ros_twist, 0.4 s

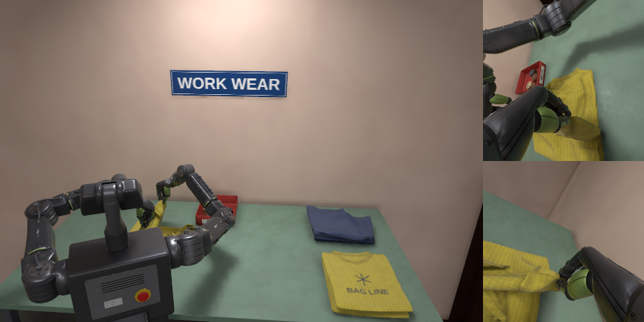R 602 -224 172, 9 15 -98, 77 62 17, 0, tips 14 36 124, 21 50 125, 6 48 125, -13 47 122, -28 49 109. L 415 -112 172, 8 16 -98, -3 99 16, 0, tips 14 -44 124, 23 -53 126, 4 -52 126, -13 -47 122, -27 -49 109. Base. Camera -948 -14 994, 86 -35 -37, -37 -93 0

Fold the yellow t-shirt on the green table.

right_twist: {linear: {x: -0.044, y: -0.057, z: -0.061}, angular: {x: 0.19, y: -0.11, z: 0.00}}
right_gripper: {position: 0.000}
right_thumb: {thumb_x: 0.000, thumb_y: 0.000, thumb_z: 0.000}
right_index: {index_x: 0.000, index_y: 0.000, index_z: 0.000}
right_middle: {middle_x: 0.000, middle_y: 0.000, middle_z: 0.000}
right_ring: {ring_x: 0.000, ring_y: 0.000, ring_z: 0.000}
right_little: {little_x: 0.000, little_y: 0.000, little_z: 0.000}
left_twist: {linear: {x: -0.039, y: -0.062, z: -0.059}, angular: {x: 0.05, y: -0.01, z: -0.08}}
left_gripper: {position: 0.000}
left_thumb: {thumb_x: 0.000, thumb_y: 0.000, thumb_z: 0.000}
left_index: {index_x: 0.000, index_y: 0.000, index_z: 0.000}
left_middle: {middle_x: 0.000, middle_y: 0.000, middle_z: 0.000}
left_ring: {ring_x: 0.000, ring_y: 0.000, ring_z: 0.000}
left_little: {little_x: 0.000, little_y: 0.000, little_z: 0.000}
cmd_vel: {linear: {x: 0.000, y: 0.000}, angular: {z: 0.000}}
